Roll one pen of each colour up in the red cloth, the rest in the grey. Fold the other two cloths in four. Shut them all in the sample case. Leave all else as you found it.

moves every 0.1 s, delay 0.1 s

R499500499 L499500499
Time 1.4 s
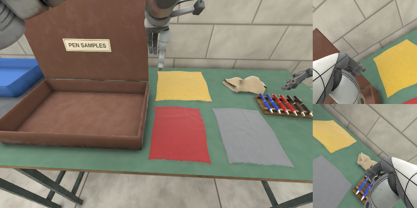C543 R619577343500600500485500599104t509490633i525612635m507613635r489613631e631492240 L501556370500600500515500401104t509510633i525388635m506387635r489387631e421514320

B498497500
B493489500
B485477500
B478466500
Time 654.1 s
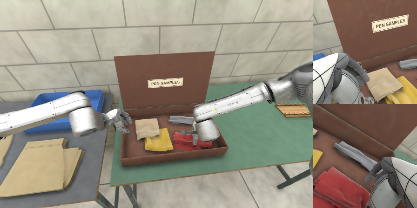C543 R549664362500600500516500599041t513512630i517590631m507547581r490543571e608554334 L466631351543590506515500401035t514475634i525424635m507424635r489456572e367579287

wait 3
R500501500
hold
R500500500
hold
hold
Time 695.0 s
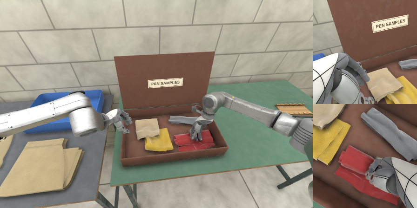C543 R552660350494565424487575565000t527593612i524602616m505589620r485584615e621592314 L466631351543590506515500401035t514475634i525424635m507424635r489456572e367579288

R500504504i501489498
R500504505i501488498
R500504505i500489498
R500505505t500502499m499509501
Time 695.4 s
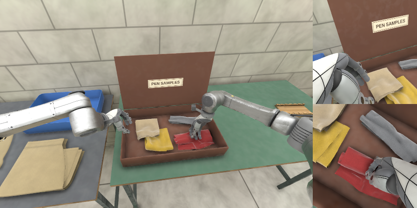C543 R551660352494565424487575565000t528593612i525602616m506590620r485584615e619592315 L466631351543590506515500401035t514475634i525424635m507424635r489456572e368579288

R501505505
R501505504t501503498
R501505503
R501505501t500502498
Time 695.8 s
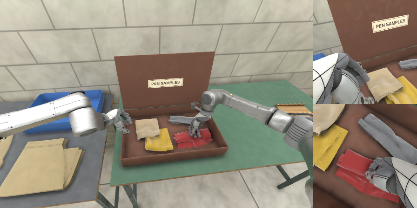C543 R551660355494565424487575565000t528593612i524602616m506591620r485584615e618592317 L466631351543590506515500401035t514475634i525424635m507424635r489456572e368579288

Rt500501499m498508501
hold
Rt500502498
hold
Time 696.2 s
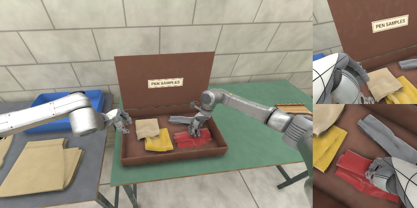C543 R550660356494565424487575565000t528593612i524602616m505591620r485584615e617592318 L466631351543590506515500401035t514475634i525424635m507424635r489456572e368579288

R501504500m498508502
R501504502
R501504504
R501504505m499507501
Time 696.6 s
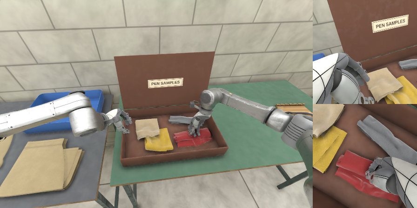C543 R550660357494565424487575565000t528593612i524602616m505591621r485584615e617592318 L466631351543590506515500401035t514475634i525424635m507424635r489456572e368579288

R500505505
R500505505m499507501
R500505505m500507501
R500505505
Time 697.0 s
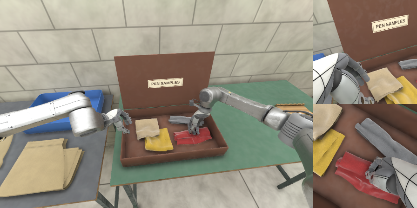C543 R550660360494565424487575565000t528593612i524602616m505590620r485584615e615592319 L466631351543590507515500401035t514475634i525424635m507424635r489456572e368579288

R500505505
R500505504
R501504502
hold
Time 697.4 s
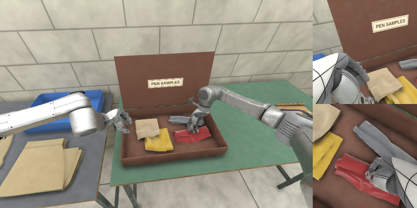C543 R550660363494565424487575565000t528593612i524602616m505590620r485584615e613592321 L466631351543590506515500401035t514475634i525424635m507424635r489456572e368579288

Rm499508500
hold
hold
hold
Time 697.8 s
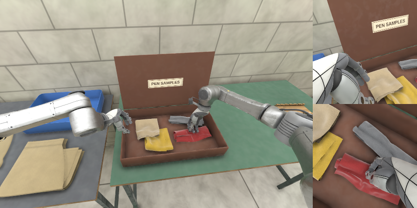C543 R550660363494565424487575565000t528593612i524602616m505590620r485584615e613592321 L466631351543590506515500401035t514475634i525424635m507424635r489456572e368579288

Rm499508501
hold
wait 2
R501504500
R500504502
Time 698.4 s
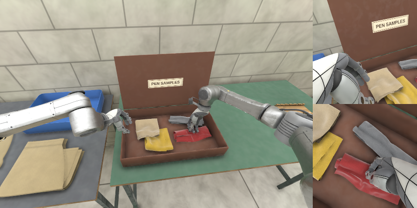C543 R550660363494565424487575565000t528593612i524602616m505590620r485584615e613592321 L466631351543590506515500401035t514475634i525424635m507424635r489456572e368579288

R500504504
R500505505
R500505506
R500505506
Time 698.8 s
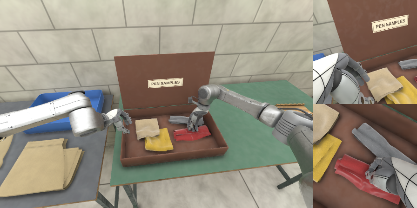C543 R549659365494565424487575565000t528593612i524602616m505590620r485584615e611592322 L466631351543590507515500401035t514475634i525424635m507424635r489456572e368579288

R500505505m500510502
R501505503
R501505502
R501506502
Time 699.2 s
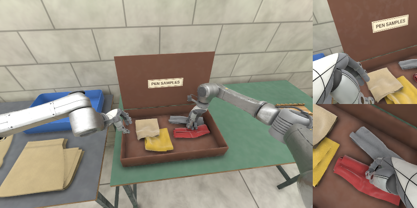C543 R549659368494565424487575565000t528593612i524602616m505590620r485584615e609592324 L466631351543590506515500401035t514475634i525424635m507424635r489456572e368579288

hold
hold
Rm498508502
hold
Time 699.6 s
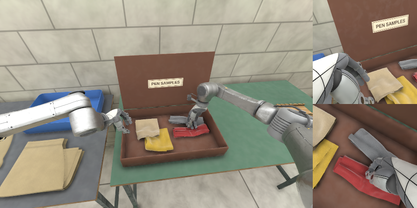C543 R549659369494565424487575565000t528593612i524602616m506591620r485584615e608592325 L466631351544590506515500401035t514475634i525424635m507424635r489456572e368579288

hold
R501504497m498507501
R501502497
R502500497
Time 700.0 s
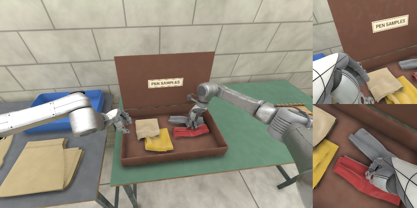C543 R549659369494565424487575565000t528593612i524602616m505591620r485584615e608592325 L466631351544590506515500401035t514475634i525424635m507424635r489456572e368579288

R502498497
R501495497m500504501
R500491498499500500500m500501501
R500483497505500501500m500499500e511496494
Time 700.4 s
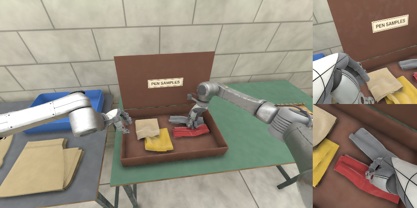C543 R549658368494564423487576564000t528593612i524602616m504597621r485584615e609591324 L466631351543590506515500401035t514475634i525424635m507424635r489456572e367579287

R500477494511500502500m501495499
R500477493514501502500m501495498
R499479494514501501500m501496499
R497482495514501501500t500501497i501490498
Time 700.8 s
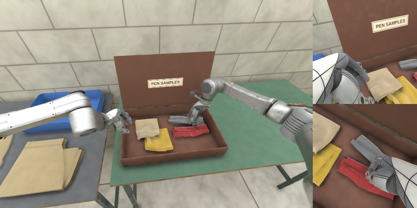C543 R549649367492574433486566574000t528593612i524602616m505593620r485584615e616587320 L466631351544590506515500401035t514475634i525424635m507424635r489456572e367579287

R496483496514501502500
R496484496515501502500t500500497i501491498
R496485495515500502500t501503495
R496484495514500502500t500501498i500493499
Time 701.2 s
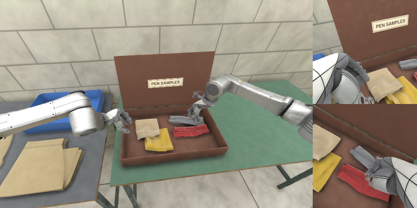C543 R547642366490586450486548586000t527592611i525601615m505591620r485584615e624583315 L466631351544590506515500401035t514475634i525424635m507424635r489456572e367579287

R496485495514501501500t500501498
R496485496514501501500t500500498
R496486496513501502500i500494499
R497492497508501501500t500500498
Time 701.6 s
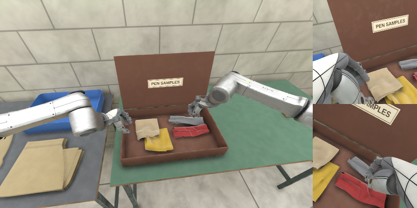C543 R546636366487594470485528595000t527590611i525601615m505591620r485584615e630579310 L466631351543590506515500401035t514475634i525424635m507424635r489456572e367579287

R499498498i500495499
R500500500501500500500i500496499
Ri500497500
Rt500501498
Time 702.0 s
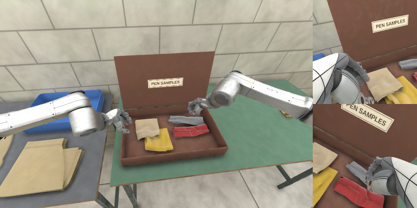C543 R545634366486596477486521597000t527589610i524600615m505591620r485584615e632578309 L466631351543590506515500401035t514475634i525424635m507424635r489456572e367579287

Rt500501497i500495501
Rt499495502i500498507m500501501r500499499
Rt493466520i500505517m500504506r501488496
Rt487434527i501515517m501511511r501473485
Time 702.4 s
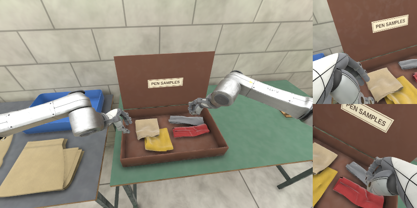C543 R545634366486596477486521597000t527587610i524599617m505591620r485584614e632578309 L466631351543590506515500401035t514475634i525424635m507424635r489456572e367579287

Rt485418519i501518508m501518512r503464467
Rt489437505i501506502m501513507r504472464
Rt494459495i500499501m501508503r502487475
Rt497481496i500498501m500504502
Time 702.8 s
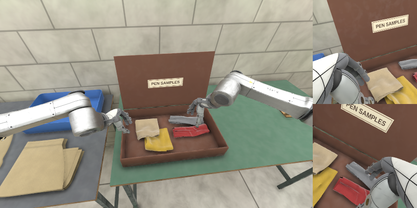C543 R545634366486596477486521597090t511506636i525617633m506609634r489547583e632578309 L466631351543590506515500401035t514475634i525424635m507424635r489456572e367579287

Rt499492498i500499501r500500496
Rr500500498
R500499499t501505501i500495502m500498500 L499500499
R501491502502500500500t501508501i500491502m500494500 L495499497
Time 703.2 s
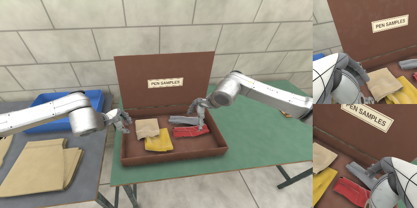C543 R545634366486596477486521597104t509488632i525615634m506613636r489544572e632578309 L466631351543590506515500401035t514475634i525424635m507424635r489456572e367579287

R501480506505500501500t502511501i500489501m500491500 L490497495
R502470509507500501500t502511501i500490500m500490500 L484496493
R502464510509500502500t502511500i500492499m500489500 L480495492
R503460512510500502500t502511500i500491500m500489500 L479494492
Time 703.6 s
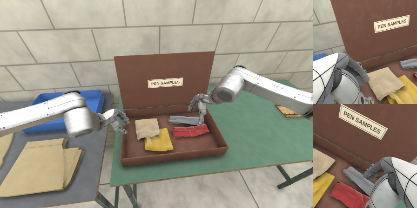C543 R545626368485597483486515598087t510500634i525602636m506604636r489544571e633574309 L462630349543590507515500401035t514475634i525424635m507424635r489456572e364576284

R503460512510500502500t501505500i500490500m500489500 L479494492
R503461513510500501500t501505500i500496500m500495500 L479495492
R502462514510500501500t501504500i500497500m500495500 L479495492
R502463517509500502500t500503500i501500500m500498500 L479494492
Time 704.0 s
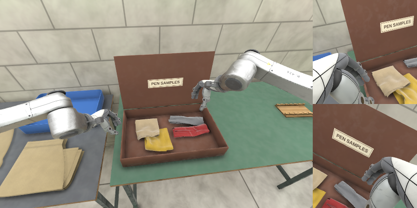C543 R546609375482598497485500599065t512509634i525591636m506591636r489544571e635567308 L453627346543590507515500401035t514475634i525424635m507424635r489456572e358571276

R501464519509500502500t500509500i500495500m500494499r500500498 L479494492
R501466522509500502500t500501500i500498500m500499500r501500500 L479495492
R500468524509500502500t500504500i500498500m500498500r501500500 L479495492
R499469526509500501500t499497500i500501500m501502500r500500501 L479495492
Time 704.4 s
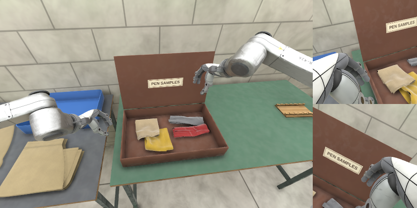C543 R546593384479597510485487598055t513516634i525588636m506587635r489544570e635562309 L444625343543590507515500401035t514475634i525424635m507424635r489456572e354564268

R499470527509500501500 L480495492
R499471527509500502500 L482495493
R500471527509500502500e491502511 L485496494
R499473529509500501500e489502513 L489497495
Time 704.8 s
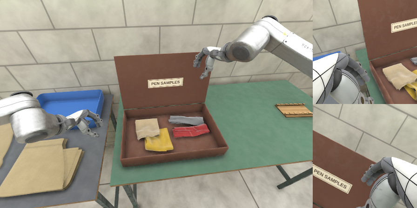C543 R546580396476595522486474596059t513514634i525589636m507589635r489544571e632559313 L436622340543590507515500401035t514475634i525424635m507424635r489456572e350558259

R498477532509500501500 L492499496
R497482536506500501500 L495500498
R497490537503500501500
R497496535
